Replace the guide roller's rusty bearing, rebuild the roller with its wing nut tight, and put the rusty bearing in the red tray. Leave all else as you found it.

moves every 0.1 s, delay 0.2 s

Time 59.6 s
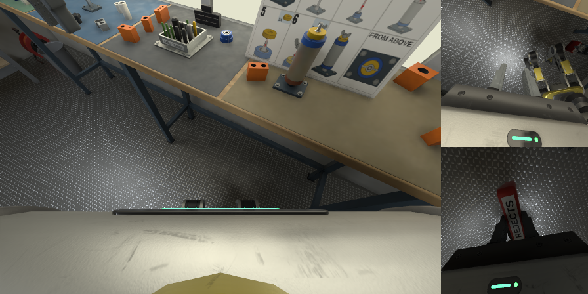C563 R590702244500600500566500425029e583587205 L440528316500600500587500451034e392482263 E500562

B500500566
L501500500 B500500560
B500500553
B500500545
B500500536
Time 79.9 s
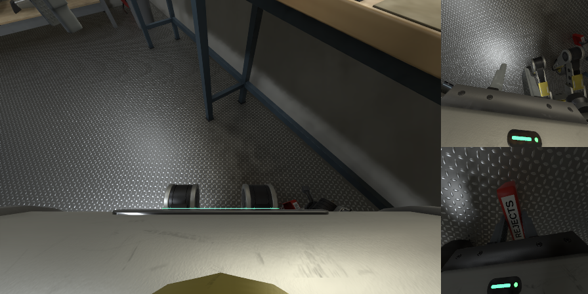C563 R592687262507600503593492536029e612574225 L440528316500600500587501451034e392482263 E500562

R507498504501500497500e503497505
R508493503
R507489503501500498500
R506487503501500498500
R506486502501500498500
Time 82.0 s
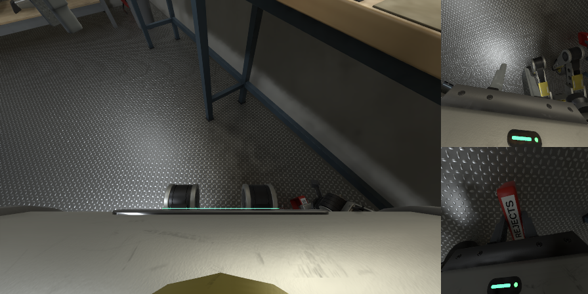C563 R595676265514599503597486520029e615569222 L440528316500600500587501452034e392482263 E500562

R494500482501530505500e479506467
R500499480501528505500e480501467
R504498479501525504500e483497469
R507497480502521502500e485495474
R507498484502516502500e489495480
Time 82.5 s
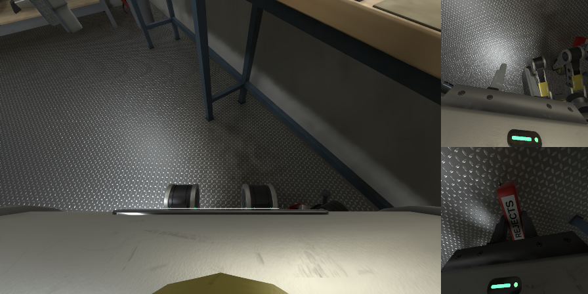C563 R589677256504600499594496467029e604573206 L440528316500600500587501452034e392482263 E500562

R505499490501510501500e493497489
R502499496e497499496
Re499500499
hold
hold
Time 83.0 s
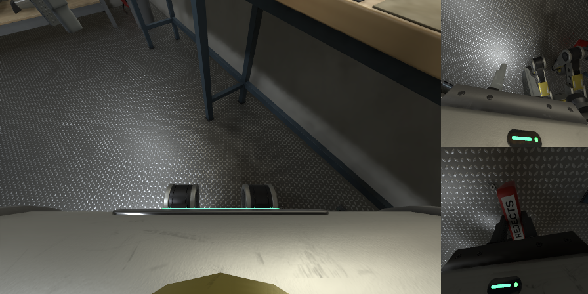C563 R592676249500600500583500444029e599571196 L440528316500600500587501451034e392482263 E500562

hold
hold
hold
R500500501
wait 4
L501502499499500499500
L503504499
L505506498498501498500
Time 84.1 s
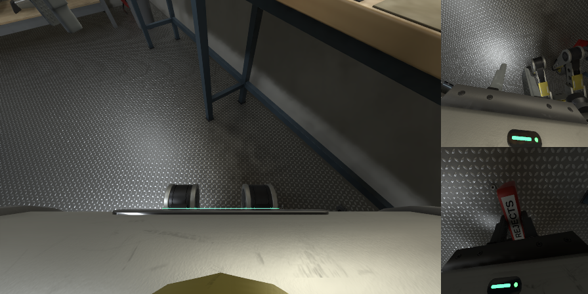C563 R592676249501600500583500444029e599572196 L440528316500600500587501451034e392482263 E500562

L507507497496501497500
L508509497495501495500
L509511496495501495500
L511513494494501494500e497510508
L513513493493502493500e497512509
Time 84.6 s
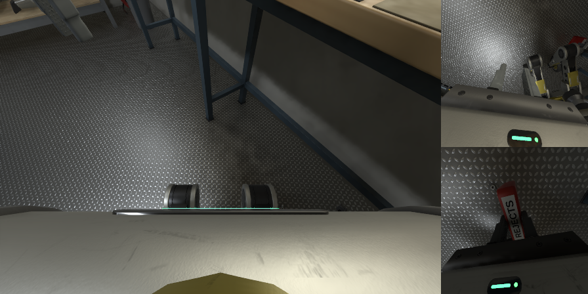C563 R592676249501600500583500444029e599572196 L443531315505600495587493451034e392483265 E500562

L514515492493502492500e497513509
L516515491492501491500e497513509
L516516490490500491500e497514509
L518516488489500490500e497515509
L519515486489500489500e497517509
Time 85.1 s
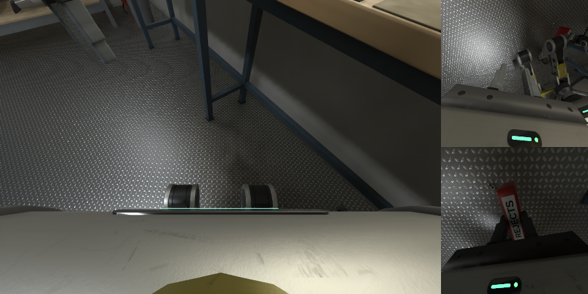C563 R592676249501600500583500444029e599572196 L450539311518597482583475450034e390490270 E500562

L519514485488500488500e496519509
L520514485487499487500e496521509
L521513484486498487500e496521508
L521511483485498487500e496523507
L520509483485497487500e496524506
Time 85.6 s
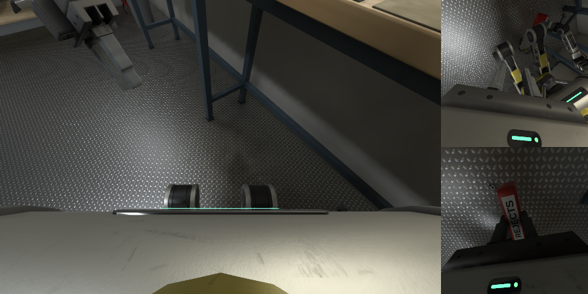C563 R592676249501600500583500444029e599572197 L461548304538584462575448459034e389499275 E500562

L520507483484495486500e495524503
L520505484483494486500e495526502
L519503485482494486500e495528501
L517501486481493487500e496527500
L516500488481492487500e496528498
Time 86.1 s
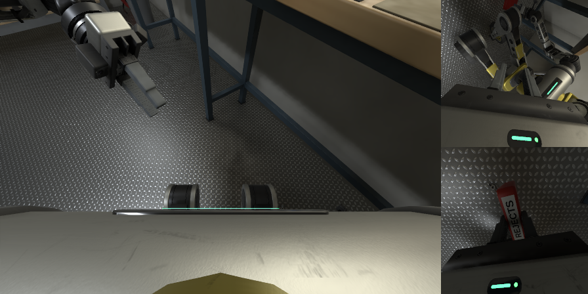C563 R592676249500600500583500444029e599572196 L472552295560557444560421484034e386512278 E500562

L515499491480490487500e494528496
L514499494479489488500e495527493
L512501500478487489500e495527491
L508509512477483491500e495529488
L503526529475477495500
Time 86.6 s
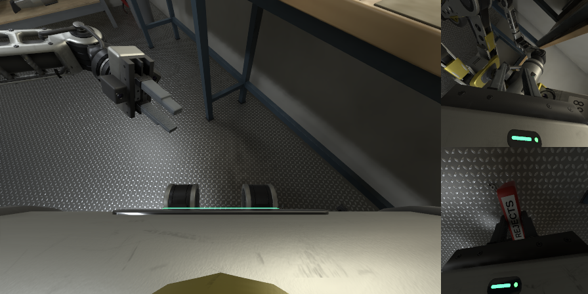C563 R592675249501600500583500444029e600571196 L481552289579518442537410524034e384527276 E500562

L494551547472469501500
L479580556470463508500
L462605551470460515500
L444624535470461521500e496521480
L427634513470463526500e496517479
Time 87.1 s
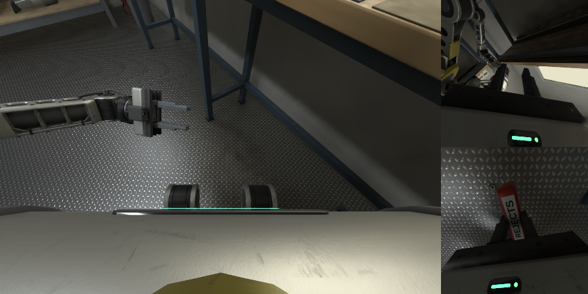C563 R592676249501600500583500444029e599572197 L479574308599494486506434575034e382543269 E500562

L414636489473466531500e497518478
L411629472480473536500
L424609471490485541500
L444583481500497542500
L459561493505506540500
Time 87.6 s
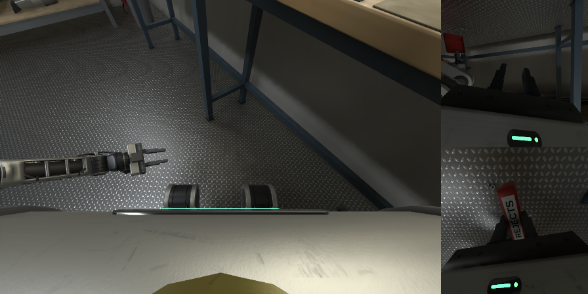C563 R592676249501600500583500444029e599572196 L439644310578549540471472592034e381554257 E500562

L466548499506510538500
L470541501506512538500
L478539499505514535500
L494535496503516528500e522532488
L512532493502516518500e525532488
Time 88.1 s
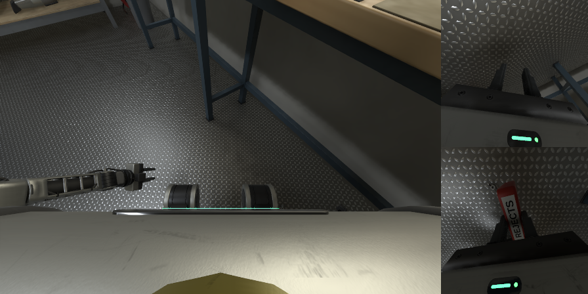C563 R592676249501600500583500444029e599572196 L415678304529587540506457590034e386566253 E500562

L525530489500515510500e527531488
L531528486499514506500e528529487
L532527480499513504500e529526484
L533525476498512503500e529523481
L532520475498508501500e527520478
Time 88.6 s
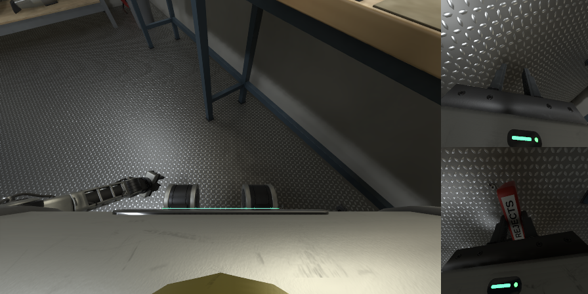C563 R592676249500600500583500444029e599571196 L422696299511593536544463582034e400582247 E500562

L525510482500501498500e520514476
L513496496503494496500e510506476
L502485510505489495500e501500479
L492478519507487494500e495498481
L484475522508486495500
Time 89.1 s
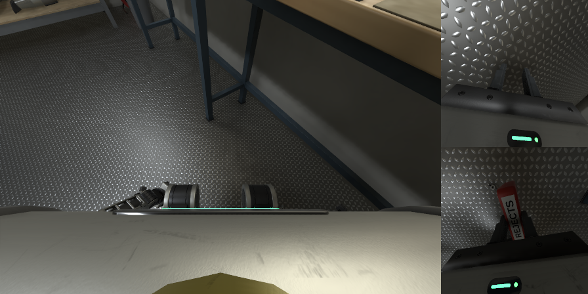C563 R592676249501600500583500444029e599572196 L436703289514593535549463579034e412591236 E500562

L480473523508486496500
L478473521508488497500
L474474518507488498500
L472479510505487498500
L471487499501484497500
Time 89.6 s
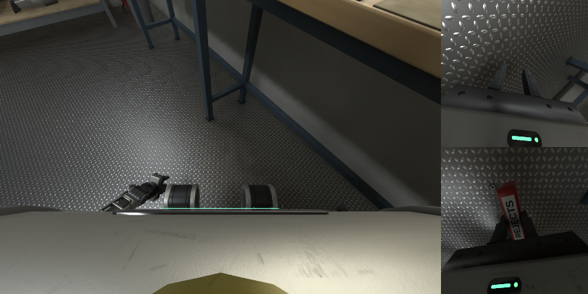C563 R592676249500600500583500444029e599571196 L428690300511586550526448582034e409589226 E500562

L471498484496481496500e505499481
L472509469491477495500
L475519453487474494500
L479523442484473492500
L485524435482473492500e510499482
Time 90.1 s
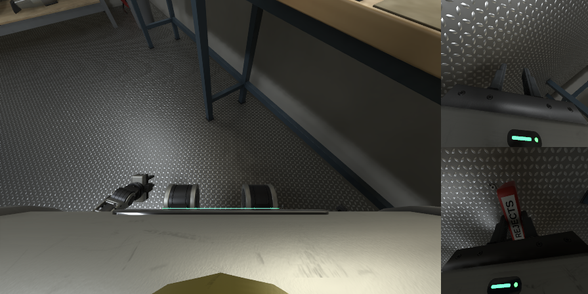C563 R592676249501600500583500444029e599571196 L412685295499587550494450587034e409587216 E500562

L491522435482474493500e513500482
L497519438484476493500e512500484
L500513446486480494500e509499487
L501509454488483496500
L502507462490486497500
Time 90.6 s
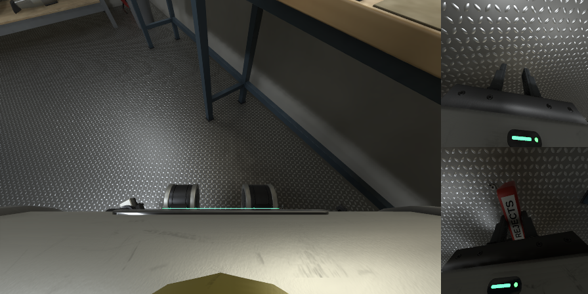C563 R592676249500600500583500444029e599571196 L405697261496598519446482582034e415587207 E500562

L503505470492490497500
L502503480495493498500
L501501490497496499500
hold
hold
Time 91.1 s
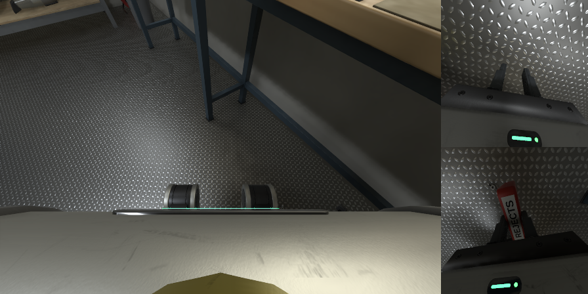C563 R592676249501600500583500444029e599571196 L407700242500600501427499568034e417586202 E500562

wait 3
B500500498
B500500494
B500500489
B500500484
B500500479
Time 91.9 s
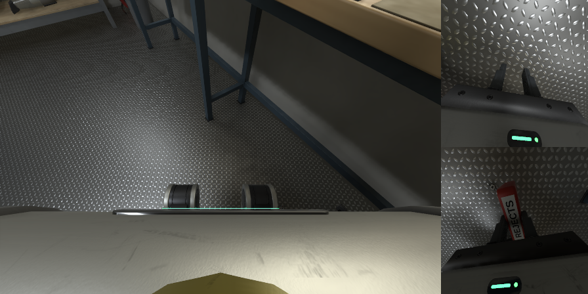C563 R592676249501600500583500444029e599572196 L407700241500600500426500567034e417586202 E500562

B500500475
B500500471
B500500467
B500500463
B500500458
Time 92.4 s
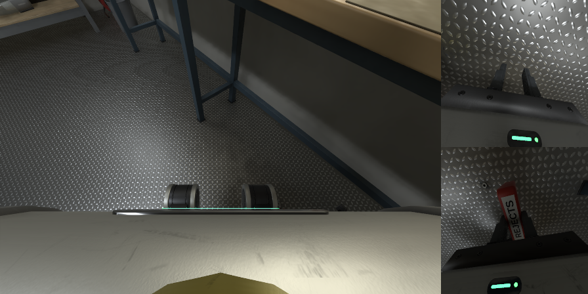C563 R592676249500600500583500444029e599571196 L407700241500600500426500567034e417586202 E500562

R500500499 B500500454
B500500450
B500500447
R500499500500501501500 B500500444
B500500440
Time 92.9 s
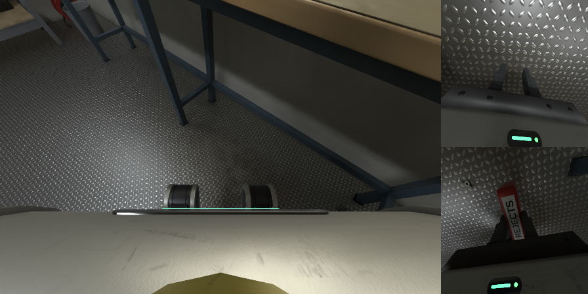C563 R592676249500600500583500444029e599571196 L407700241500600500426500567034e417586202 E500562

B500500437
L500500501 B500500434
R500500500 B500500431
B500500428
B500500425
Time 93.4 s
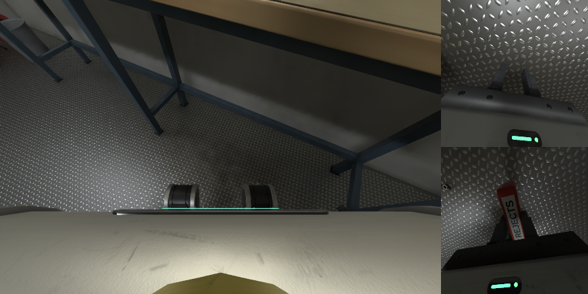C563 R592675249500600500582501443029e600571196 L407700242500600500426500567034e417586202 E500562

B500500423
B500500422
B500500420
B500500418
B500500417
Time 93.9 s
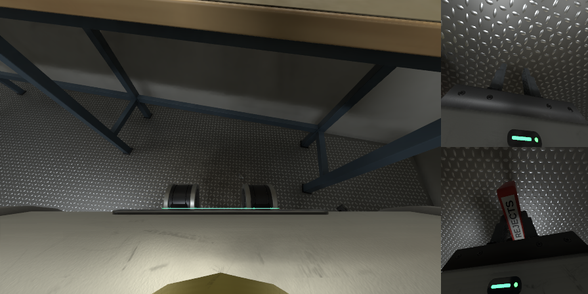C563 R592676249500600500582501443029e600571196 L407700242500600500426500567034e417586202 E500562

B500500416
B500500415
B500500415
B500500414
B500500414
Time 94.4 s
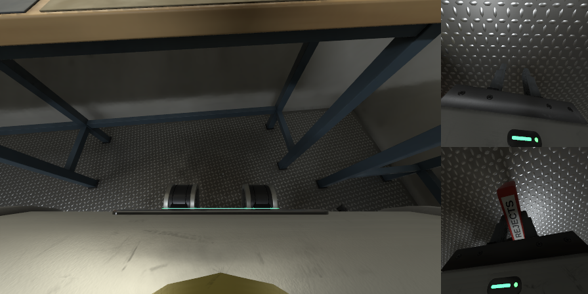C563 R592676249500600500582501443029e600571196 L407700242500600500426500567034e417586202 E500562

B500500414
B500500415
B500500415
B500500416
B500500418
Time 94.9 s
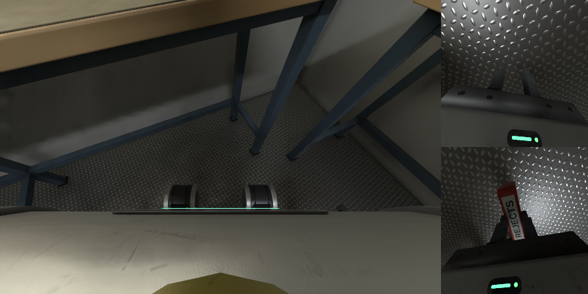C563 R592676249500600500582501443029e600571196 L407700242500600500426500567034e417586202 E500562

B500500419
B500500420
B500500422
B500500425
B500500427
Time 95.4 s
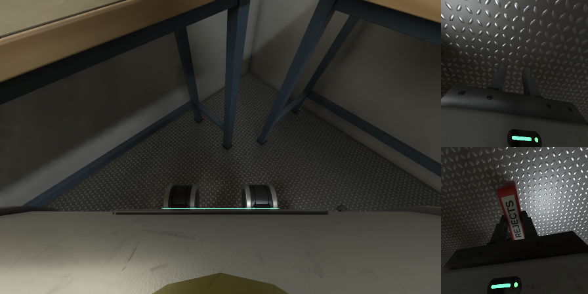C563 R592676249500600500582501443029e600571196 L407700242500600500426500567034e417586202 E500562

B500500429
B500500431
B500500435
B500500438
B500500441
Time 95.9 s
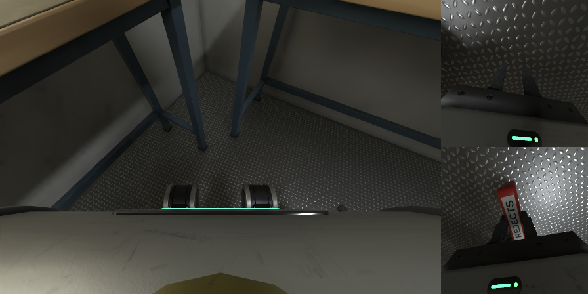C563 R592676249500600500582501443029e600571196 L407700242500600500426500567034e417586202 E500562

B500500444
B500500448
B500500452
B500500456
L500500499 B500500460
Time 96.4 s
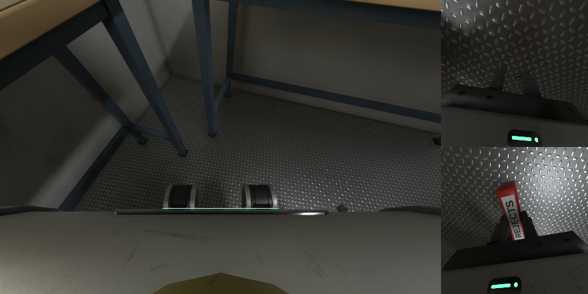C563 R592676249500600500582501443029e600571196 L407700242500600500426500567034e417586202 E500562

B500500464
B500500468
B500500472
R500500501 B500500477
B500500481
